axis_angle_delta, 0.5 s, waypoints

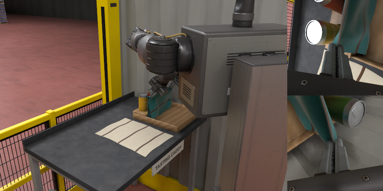R 812 -37 974, 64 15 -76, 61 50 61, 3. L 682 123 974, 62 19 -76, -61 -50 -62, 2. Base. Camera -733 515 1537, 91 -22 -36, -23 -97 0

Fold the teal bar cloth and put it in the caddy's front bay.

right position: -6.0 -5.0 -6.8; rotation: -0.64 0.77 -0.03 11.3; gripper: 0.6
left position: -5.9 -5.0 -6.9; rotation: -0.64 0.77 -0.01 11.4; gripper: 0.0
base: -0.1 0.0 0.0
